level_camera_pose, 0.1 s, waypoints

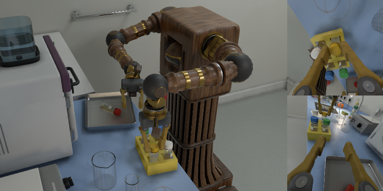R -38 667 1018, 3 17 -98, -100 0 -3, 44. L 37 664 777, 1 100 -1, -96 1 -28, 26. Camera 763, 0 53 85, 100 -1 0
R491667504503517402400500497044 L509666444501600499404501472026

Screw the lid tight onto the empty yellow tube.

R490667504503518402400500497044 L509666444501600499404501473036
